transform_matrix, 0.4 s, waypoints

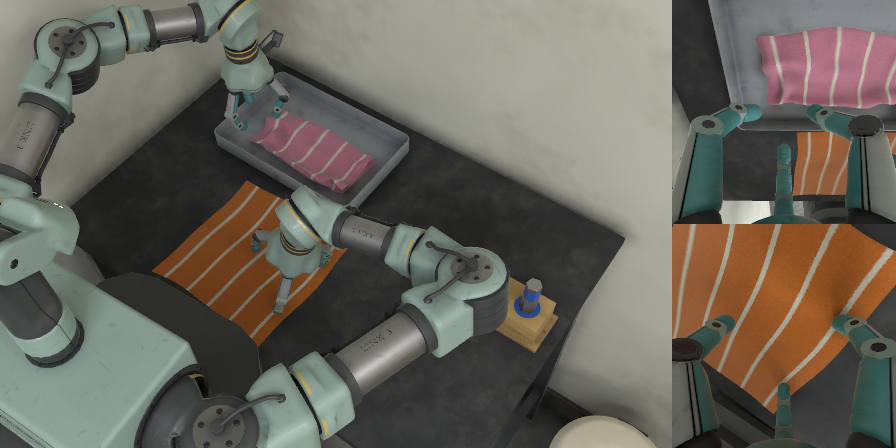R 406 -11 26, 4 31 -95, -10 -94 -31, 120, tips 0 -68 147, 59 34 147, -59 34 147. L 639 210 108, 3 0 -100, 42 -91 1, 60, tips 0 38 146, 33 -19 147, -33 -19 147. Base. Camera -114 -519 1153, 47 35 -81, 54 -84 -5
right matrix: 0.995 -0.097 0.036 0.406 -0.103 -0.945 0.311 -0.011 0.004 -0.313 -0.950 0.026; gripper: 0.120; thumb: 0.000 -0.068 0.147; index: 0.059 0.034 0.147; middle: -0.059 0.034 0.147
left matrix: 0.905 0.424 0.033 0.639 0.424 -0.906 0.002 0.210 0.031 0.012 -0.999 0.108; gripper: 0.060; thumb: 0.000 0.038 0.146; index: 0.033 -0.019 0.147; middle: -0.033 -0.019 0.147
base: 0.000 0.000 0.000

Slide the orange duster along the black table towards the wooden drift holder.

right matrix: 0.995 -0.099 0.031 0.399 -0.104 -0.946 0.306 -0.081 -0.001 -0.308 -0.951 0.022; gripper: 0.124; thumb: 0.000 -0.067 0.147; index: 0.060 0.039 0.146; middle: -0.059 0.040 0.146
left matrix: 0.906 0.422 0.032 0.639 0.423 -0.906 0.004 0.210 0.031 0.010 -0.999 0.108; index: 0.033 -0.019 0.146
